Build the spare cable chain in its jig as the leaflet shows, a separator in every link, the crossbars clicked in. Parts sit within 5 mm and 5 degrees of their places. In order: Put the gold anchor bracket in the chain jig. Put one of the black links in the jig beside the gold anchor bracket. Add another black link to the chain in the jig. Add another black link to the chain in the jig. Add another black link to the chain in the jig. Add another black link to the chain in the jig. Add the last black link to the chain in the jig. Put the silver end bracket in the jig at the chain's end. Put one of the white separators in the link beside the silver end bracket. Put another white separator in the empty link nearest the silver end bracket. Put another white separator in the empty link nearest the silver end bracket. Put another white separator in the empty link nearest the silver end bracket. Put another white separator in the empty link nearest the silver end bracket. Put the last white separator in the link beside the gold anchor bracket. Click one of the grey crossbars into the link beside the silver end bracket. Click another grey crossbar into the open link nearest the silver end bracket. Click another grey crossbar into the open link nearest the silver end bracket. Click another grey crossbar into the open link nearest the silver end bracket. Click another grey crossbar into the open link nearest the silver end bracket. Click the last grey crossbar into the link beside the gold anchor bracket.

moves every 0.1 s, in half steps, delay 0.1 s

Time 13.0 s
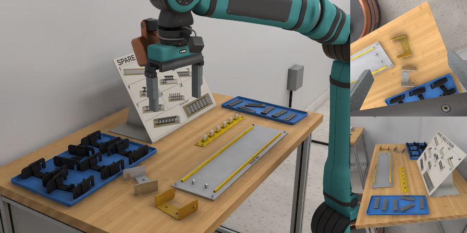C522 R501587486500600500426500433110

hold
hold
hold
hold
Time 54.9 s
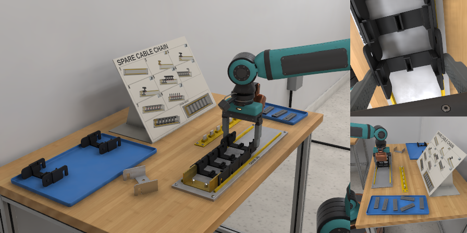C522 R550655579500600500416500555093

R502516499
hold
hold
R502504499501500502510
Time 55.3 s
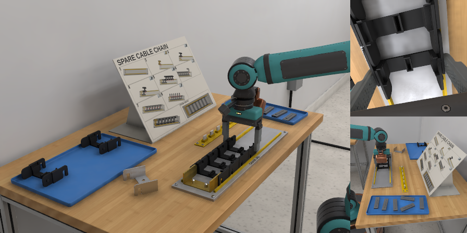C522 R550658579500600500416500555093

R502504499501500502508
R502500499
R502486499
R499472498
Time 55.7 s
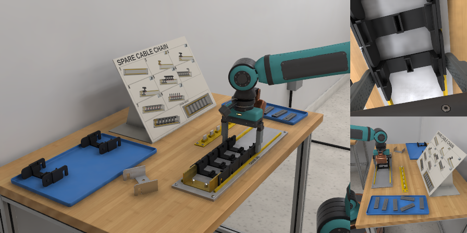C522 R550658579499600500416499555101

R499456498
R494446499
R465444501500488500500
R431450500499474498500
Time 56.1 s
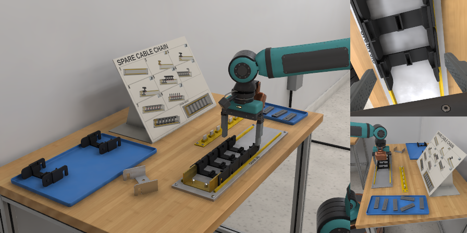C522 R550651579499600500416499555101

R394468494497446499500
R377484488497424499500
R372494479496406502500
R373498473496398501500
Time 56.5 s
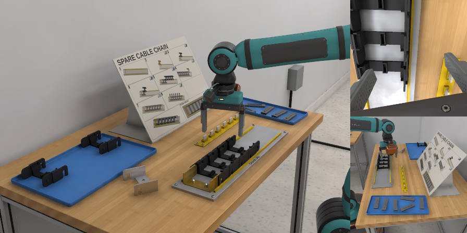C522 R533646578500600499403500525101

R374498469496396501500
R375498468496394500500
R375498466496394500500
R376498469496394501500
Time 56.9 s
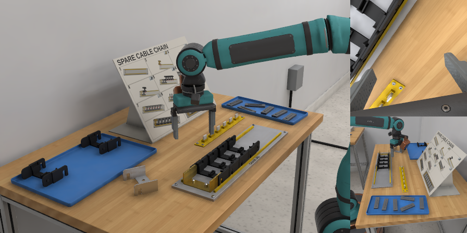C522 R511646573502600497406501465101

R377500471496396500500
R376498476496396499500
R375498485499396499500
R373498494499396498500
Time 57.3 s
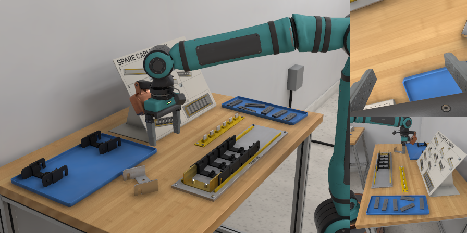C522 R489646569505600497444500417101

R375498506499396498500
R377498520499396496500
R381498537500396498500
R384498553500396498500
